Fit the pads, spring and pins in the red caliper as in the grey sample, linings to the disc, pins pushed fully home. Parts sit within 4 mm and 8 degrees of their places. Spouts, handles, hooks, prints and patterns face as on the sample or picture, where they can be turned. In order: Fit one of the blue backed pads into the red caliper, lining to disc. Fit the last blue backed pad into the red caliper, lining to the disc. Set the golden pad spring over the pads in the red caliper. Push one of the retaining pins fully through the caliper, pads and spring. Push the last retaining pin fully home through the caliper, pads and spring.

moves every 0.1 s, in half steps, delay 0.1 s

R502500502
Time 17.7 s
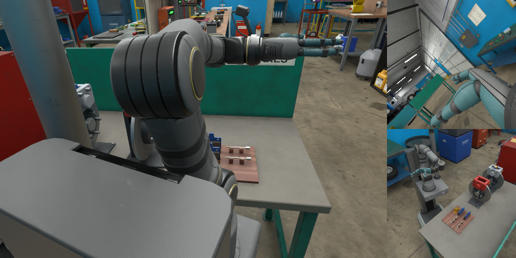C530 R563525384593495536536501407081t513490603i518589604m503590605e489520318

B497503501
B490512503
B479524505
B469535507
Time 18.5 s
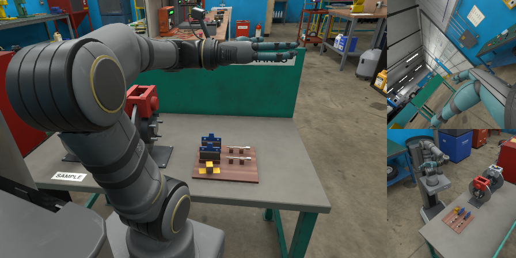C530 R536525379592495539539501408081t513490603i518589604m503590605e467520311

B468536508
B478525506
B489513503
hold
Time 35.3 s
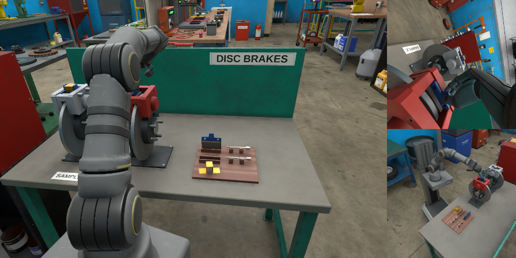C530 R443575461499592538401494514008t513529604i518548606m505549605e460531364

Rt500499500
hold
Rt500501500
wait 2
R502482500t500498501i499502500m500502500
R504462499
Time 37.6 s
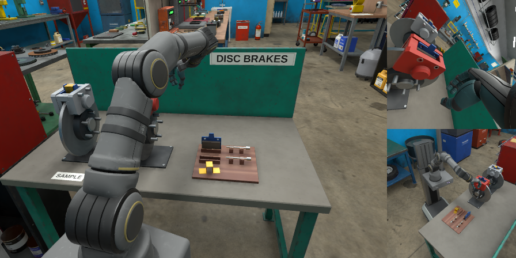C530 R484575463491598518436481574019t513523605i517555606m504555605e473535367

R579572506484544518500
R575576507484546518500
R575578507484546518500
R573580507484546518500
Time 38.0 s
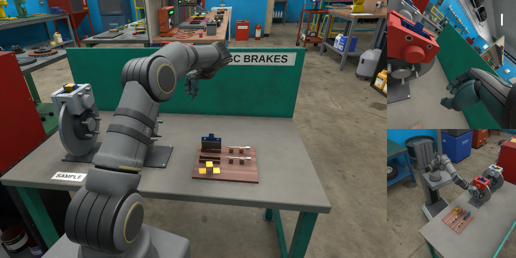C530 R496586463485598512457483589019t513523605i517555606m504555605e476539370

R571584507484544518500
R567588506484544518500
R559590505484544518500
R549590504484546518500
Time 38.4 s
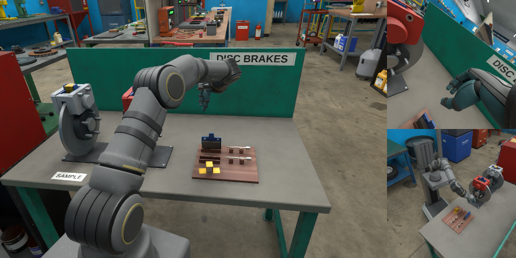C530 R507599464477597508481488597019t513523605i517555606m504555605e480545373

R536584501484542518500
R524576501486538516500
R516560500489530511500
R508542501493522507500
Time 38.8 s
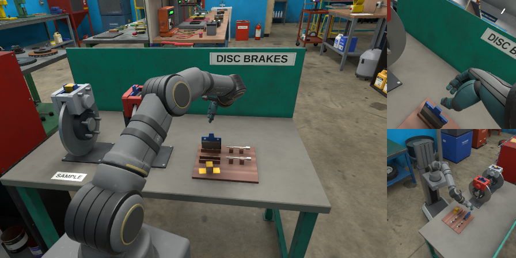C530 R513612465469595505505496600019t513523605i517555606m504555605e483551376

R504524499
R502512500498506502500
hold
R500500500
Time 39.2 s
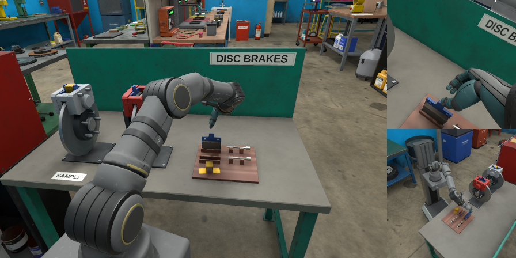C530 R514618465467594505514499599019t513523605i517555606m504555605e483552377

hold
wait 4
R500516498
R499532496
R499546496498500502500
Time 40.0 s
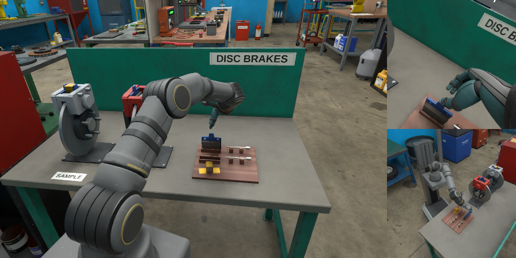C530 R514619465467594506515499599019t513523605i517555606m504555605e483553377

R499548496t500503500i500496500m500497500
R500544498t500506500i500494500m500495500
R500538498
R500526498t500505500i500494500m500495500
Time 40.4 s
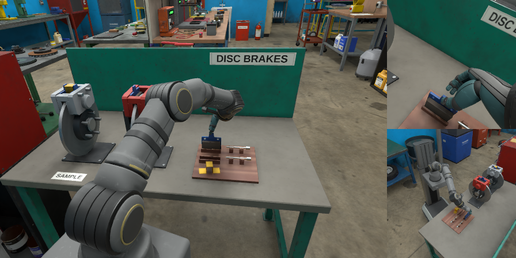C530 R514625465466594505515500599015t513525605i517553606m504553605e484555378

Rt500505500i500494500m500495500
Rt500505500i500494500m500495500
Rt500505500i500494500m500495500
Rt500500499i500498499m500495500
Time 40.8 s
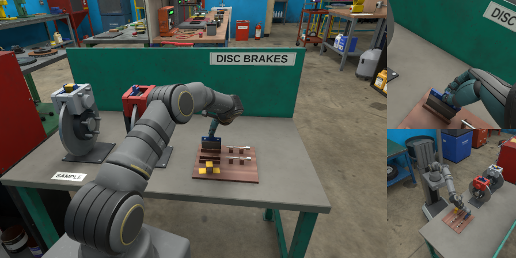C530 R514628464466594505515500599004t513531605i517547606m504547605e484556378

Rt500508497i500493497m500498499
Rt502522490i499485493m500494496
Rt504535481i498480488m501492494
R500496500t505537478i498479487m501491494
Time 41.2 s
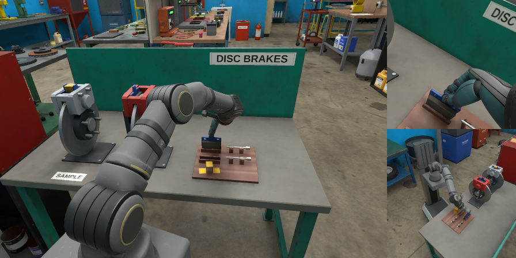C530 R514628464466594505515500599001t513530605i518543606m503544605e484556378

R500482500t505537479i497478488m501491495
R500462500500502500500t505535480i497477487m500489495
R500436500500506500500i497476487m499489494e479470493
R498416498500514500500i497475486
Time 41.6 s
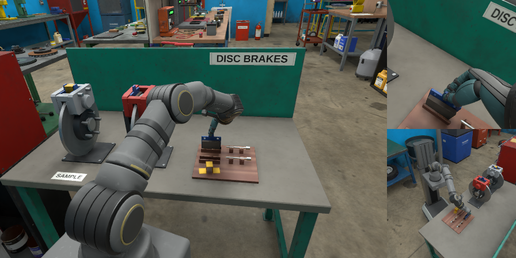C530 R514627465466594505515500599000t513533604i518544606m506545605e484555378

R491400495502526498500
R485390490502538498500
R474386485502546498500t507534480i497477487m496486492
R463386480502550498500
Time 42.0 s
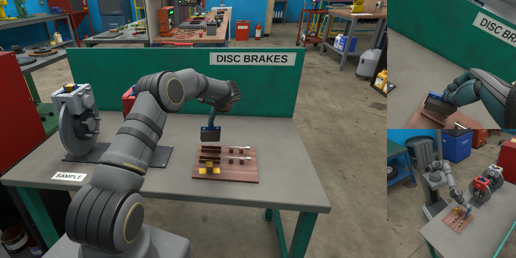C530 R513614464467594509526500597000t511533604i518543606m508546605e478547375

R455388479502550498500
R449388478502550498500t510534480
R447390478502550498500
R445390477502552498500
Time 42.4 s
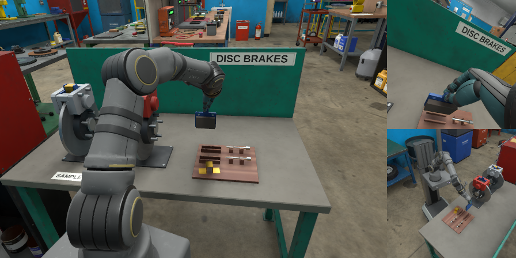C530 R507597462472594518550498587000t510533604i518542605m506547606e466534367

R447390477502552498500e408470455
R447390478502552498500t511534480m498484491
R447390478502552498500
R445388479502552498500
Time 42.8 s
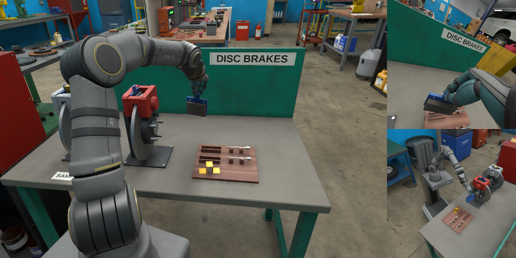C530 R499580459479594526571497570000t510533604i518543605m506547606e452528360

R443390479502552498500t511534479m500486492
R441394481499552496500
R435404482499552496500m501489493
R430416485499552496500t507535479i497476486m502491495
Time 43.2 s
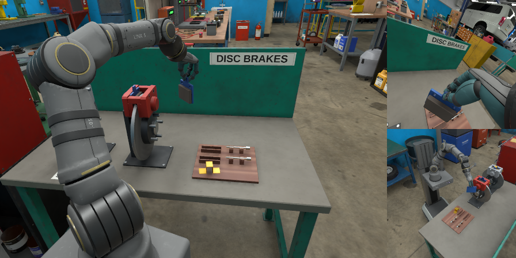C530 R490564456487594531588496548000t514533604i518544606m502544604e440528356

R420432488501552496500
R412446491501552496500
R402462494502552498500
R399474497500550498500
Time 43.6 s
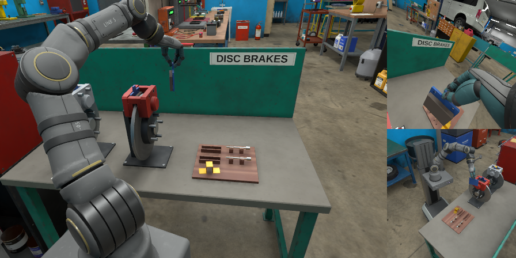C530 R479552454498594534597494522000t517533604i518545606m505543604e432533358

R399488499500548498500t504534480i497474486m499491495
R405498502500542498500
R424506502500534498500
R444508501498524500500t504533480i497473485m502493496
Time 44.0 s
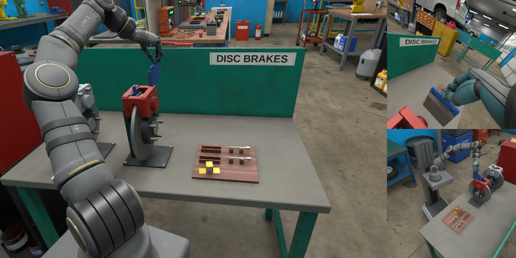C530 R464548453509594534600492496000t516534604i518545606m502543604e429541365

R468506500498514500500
hold
hold
Rt502533480m500492495
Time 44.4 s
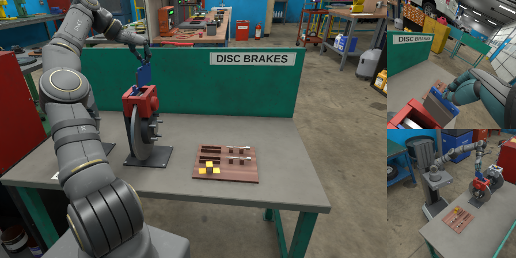C530 R457550454513594533599492486000t517534604i518546606m504543604e431545370

hold
hold
B503501500
B510505500
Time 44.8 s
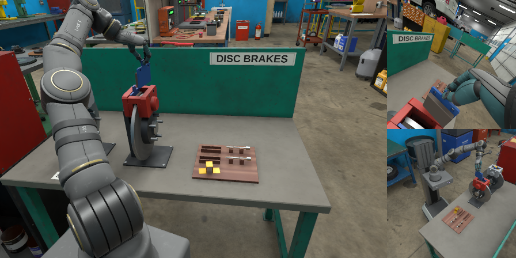C530 R457550454513594532599492485000t516534604i518546606m504543604e432545370

B517508500
B516507500
R502500502
Rt501533481i497473484m500492496
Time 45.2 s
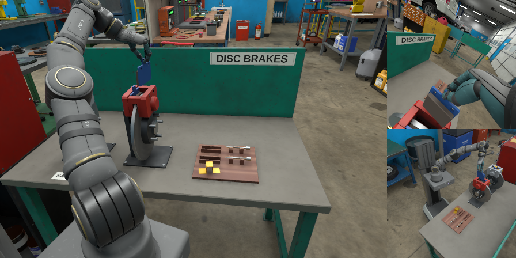C530 R456550461513594532599492486000t516534604i518546606m504543604e432545376

hold
hold
hold
hold
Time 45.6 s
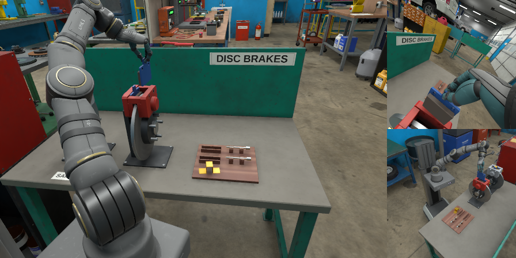C530 R456550459513594533599492486000t515533604i518544606m505544605e431545376

hold
R488506500t504534480i497475486m499490495
R474516501
R468526502
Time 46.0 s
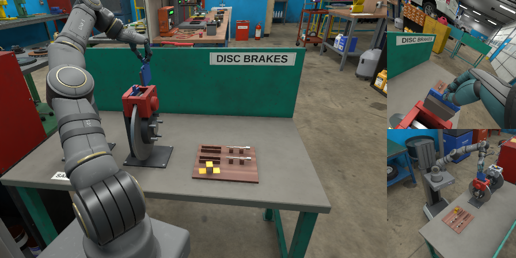C530 R456550459513594533599492486000t513533604i518544606m505545605e431545376

R472530502
R486524500
hold
hold
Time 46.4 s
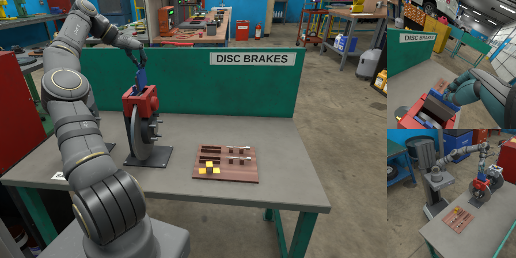C530 R452554460513594532599492486000t513533604i518544606m503545605e428546375

hold
hold
hold
hold
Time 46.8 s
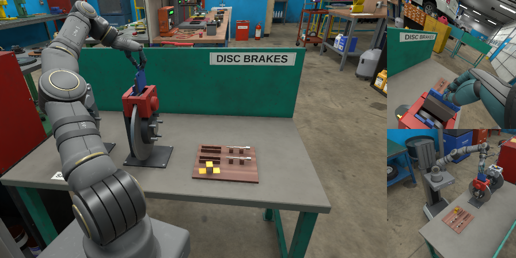C530 R451555460513594532599492486000t513533604i518544606m503545605e428547375

hold
hold
R501494504498502500500
R501494506492506499500
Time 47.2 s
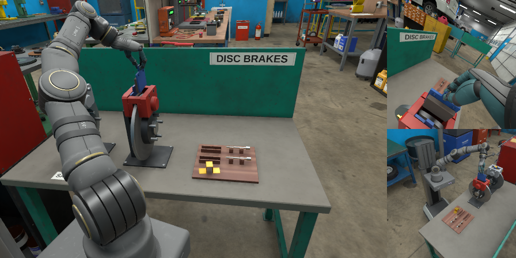C530 R451555460513594532599492486000t513533604i518544606m503545605e428547375

R502498504490508497500
R506508499
R506512497
R503514496
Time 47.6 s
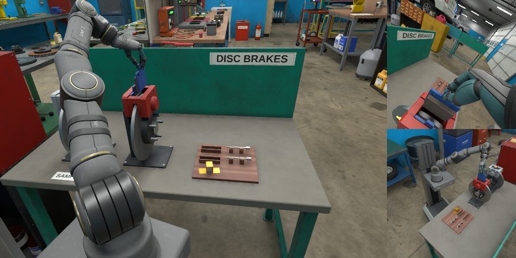C530 R451555461515595528598490483000t513533604i518544606m503545605e435550381

R504514498
R506514497
R508512497
R510510497
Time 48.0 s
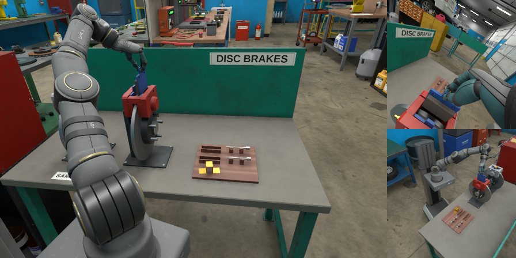C530 R452558460515595527598490482000t513533604i518544606m503545605e431549379

R510510497
R510512497
R506512497
R504514498
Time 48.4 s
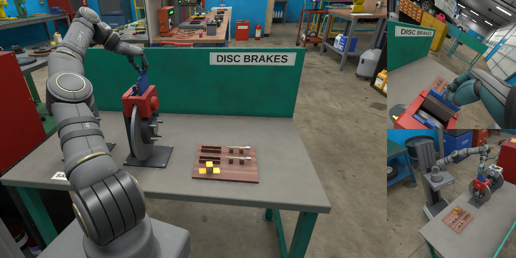C530 R453560460515595528598490482000t513533604i518544606m503545605e429549377

R502514500
R502514500
R502512500
R504512498500500502500
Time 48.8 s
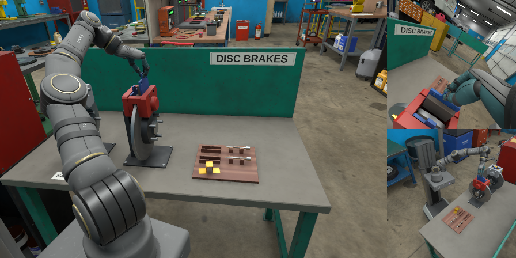C530 R453562460515595528598490482000t513533604i518544606m503545605e427549376

R504514498
R504514498501500504500
R504514499501500504500
R504514498501500506500
